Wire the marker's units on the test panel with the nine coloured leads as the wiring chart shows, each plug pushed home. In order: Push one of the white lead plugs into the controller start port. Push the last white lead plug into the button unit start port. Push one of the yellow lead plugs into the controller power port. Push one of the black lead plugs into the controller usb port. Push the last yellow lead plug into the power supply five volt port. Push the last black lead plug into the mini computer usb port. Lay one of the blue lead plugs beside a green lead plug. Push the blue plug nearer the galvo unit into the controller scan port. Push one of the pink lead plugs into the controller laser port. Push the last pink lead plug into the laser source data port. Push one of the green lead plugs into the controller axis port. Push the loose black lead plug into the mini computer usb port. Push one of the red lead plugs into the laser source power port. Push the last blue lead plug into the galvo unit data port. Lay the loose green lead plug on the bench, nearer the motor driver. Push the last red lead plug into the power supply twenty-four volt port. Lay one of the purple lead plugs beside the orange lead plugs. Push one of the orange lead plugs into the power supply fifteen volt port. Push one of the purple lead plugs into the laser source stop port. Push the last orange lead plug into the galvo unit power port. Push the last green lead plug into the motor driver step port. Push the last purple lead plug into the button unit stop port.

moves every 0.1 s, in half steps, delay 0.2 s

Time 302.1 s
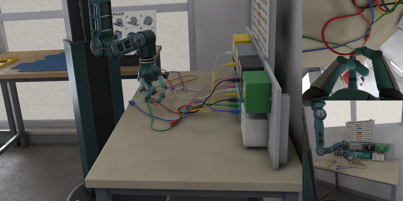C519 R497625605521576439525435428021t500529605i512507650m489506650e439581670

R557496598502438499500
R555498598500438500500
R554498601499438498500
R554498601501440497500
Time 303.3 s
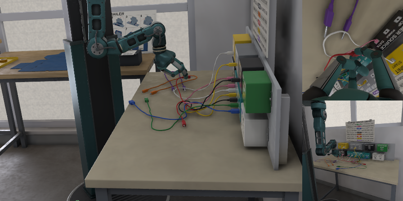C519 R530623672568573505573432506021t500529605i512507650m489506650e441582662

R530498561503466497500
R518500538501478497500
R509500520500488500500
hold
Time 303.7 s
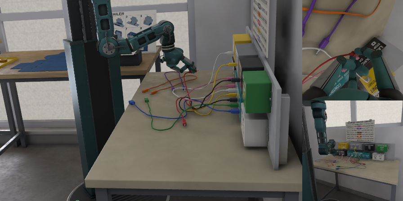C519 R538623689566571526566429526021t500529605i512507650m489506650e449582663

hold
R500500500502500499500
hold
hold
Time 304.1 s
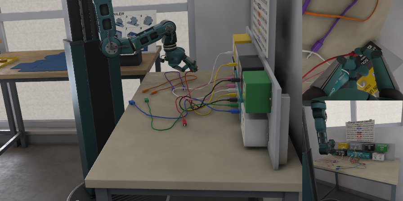C519 R539623691565571528565430529021t500529605i512507650m489506650e450582663

R514500513498498501500
R530502529499494503500
R549504549499488503500
R562506563498484505500
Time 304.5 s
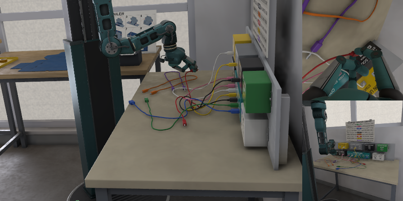C519 R540623693564571529565430529021t500529605i512507650m489506650e454582665

R568506569498484505500
R567506565498488505500
R561510546497506503500
R555512522497528503500
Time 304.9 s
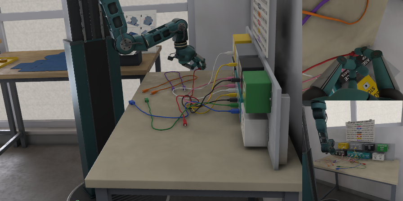C519 R553624706559573534563432537021t500529605i512507650m489506650e471579671

R543516499500546504500
R537516480500556504500
R539520468499558503500
R545520463499556498500
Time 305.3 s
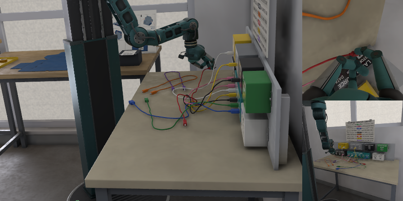C519 R564628709562576519572435522021t500529605i512507650m489506650e481574677

R545520463500544496500
R537516469500530496500
R524508479499516498500
R514504487499508498500
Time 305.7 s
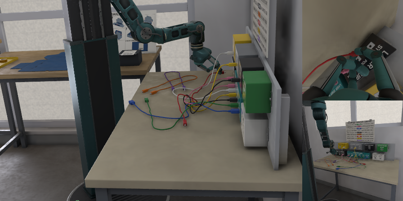C519 R573632701566575496575434496021t500529605i512507650m489506650e488571679

hold
hold
R501498502500500500500
hold
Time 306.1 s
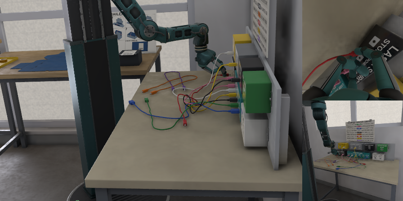C519 R576633699566574491574433492021t500529605i512507650m489506650e489570679

R500500500
hold
hold
hold
hold
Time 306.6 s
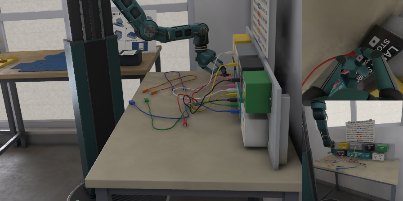C519 R576633699566574491574433492021t500529605i512507650m489506650e489570679

hold
hold
hold
hold
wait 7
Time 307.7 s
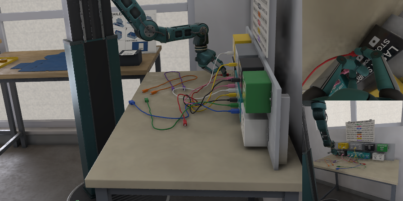C519 R576633699566574491574433492021t500529605i512507650m489506650e489570679

hold
hold
hold
hold
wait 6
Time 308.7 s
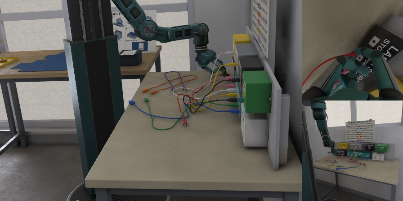C519 R576633699566574491574433492021t500529605i512507650m489506650e489570679

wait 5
R499498498
R499496494
R501496491
R500496489
R500496489
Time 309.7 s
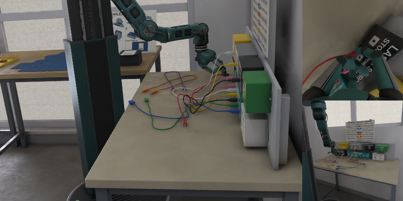C519 R576632698566574491574433492021t500529605i512507650m489506650e489570678

R501496491499498498500
R501496491
R501496491
R503496492
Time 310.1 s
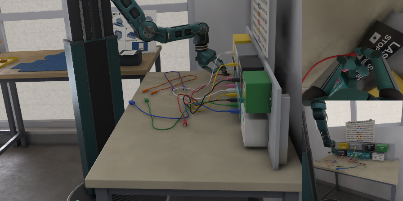C519 R576631696567574492574433492021t500529605i512507650m489506650e489570678

R507498495
R509500496
R511500495
R509500496
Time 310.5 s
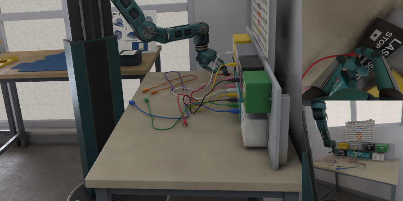C519 R577631695567574492573432493021t500529605i512507650m489506650e489570677

R510500498
R513500499
R516500497
R518498497
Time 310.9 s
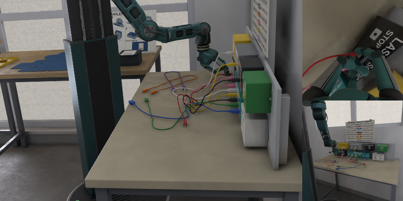C519 R578631694567574492574433493021t500529605i512507650m489506649e491569677

R521498498
R523498497
R525498498
R527498497t500500501
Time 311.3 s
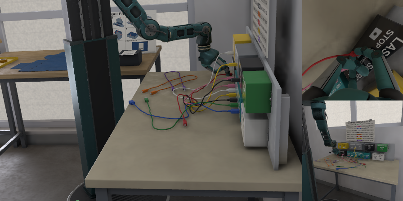C519 R579631694566574492574433493021t500529605i512507650m489506649e492568677

R525500498
R527498497
R504502500500500500500t500500499
R503500501
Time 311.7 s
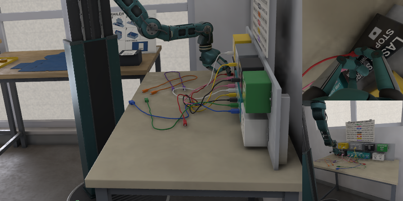C519 R581631694566574492574433493021t500529606i512507649m489506648e494567678

R506502499500500500500
hold
hold
hold
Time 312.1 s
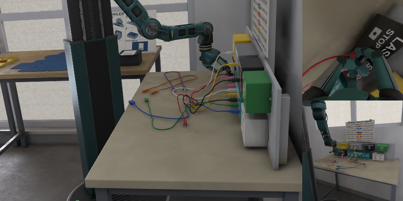C519 R580631694566574492574433493021t500529605i513507649m489506649e493568677

R504498500501500497500
R502498499
hold
hold
